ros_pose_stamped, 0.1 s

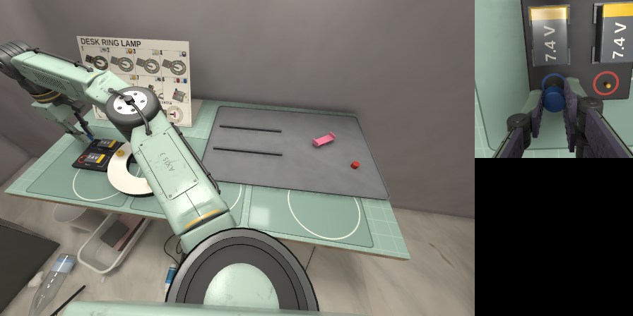R 651 544 70, 0 0 -100, -99 16 0, 20. Base. Head 3 52. Camera 231 3 508, 62 3 -79, 5 -100 0
pose: {position: {x: 0.6509, y: 0.5435, z: 0.0696}, orientation: {x: -0.649, y: 0.761, z: 0.001, w: 0.001}}
gripper: {position: 0.0196}
base: {forward: 0.0000, left: 0.0000, turn_left: 0.000}
head: {pan: 0.046, tilt: 0.907}

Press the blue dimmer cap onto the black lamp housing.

pose: {position: {x: 0.6509, y: 0.5435, z: 0.0526}, orientation: {x: -0.649, y: 0.761, z: 0.001, w: 0.000}}
gripper: {position: 0.0103}
head: {pan: 0.049, tilt: 0.906}
